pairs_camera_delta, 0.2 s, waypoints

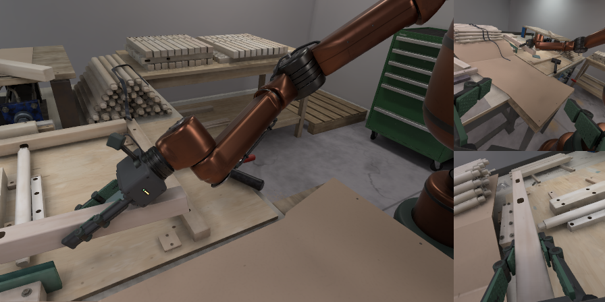R -280 143 550, -78 62 -3, -41 -48 78, 39. L 655 121 266, -89 8 44, 36 -45 82, 138. Camera 1285, 4 -86 -51

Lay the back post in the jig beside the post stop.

R: position x=-6 y=+0 z=-3 rotation rx=-0.5 ry=-0.7 rz=+1.4 grip=-39 | L: position x=+1 y=-1 z=+0 rotation rx=+0.0 ry=+0.0 rz=+0.1
